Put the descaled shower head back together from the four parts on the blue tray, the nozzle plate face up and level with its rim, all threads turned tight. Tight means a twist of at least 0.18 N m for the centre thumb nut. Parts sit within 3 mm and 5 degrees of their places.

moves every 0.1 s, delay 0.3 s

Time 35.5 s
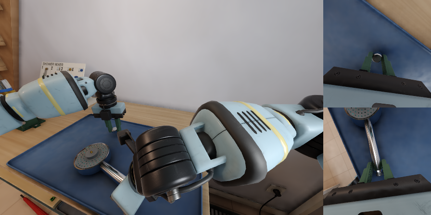C529 R478584287460588524552500585027e576534290 L448579342500600500600500505027e400536284

L494489469500457500500
L494493466500457500500
L494497465500457499500e478495482
L494502464500458500500e478494480
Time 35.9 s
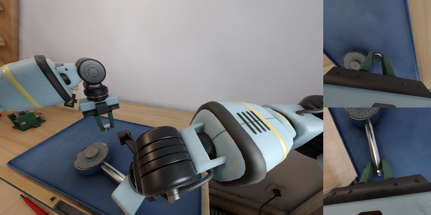C529 R478584287460588524552500585027e576534290 L447570334500600500583500556027e393529279

L494506466499462500500
L496509476499472500500
L498510488500483500500
R500500500 L499507496500492500500
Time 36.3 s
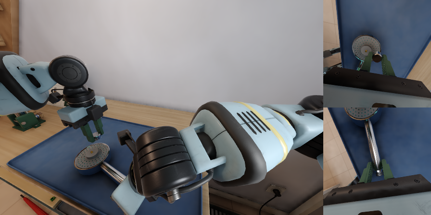C529 R478584287460588524552500585027e576534290 L444568317500600501526499597027e384527271

L500503499
L500501500
L500501500
hold
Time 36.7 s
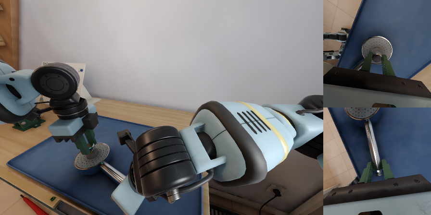C529 R478584287460588524552500585027e576534290 L443571310500600500498500600027e380528267

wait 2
L500501500
L501502500
L501504500
L501504500
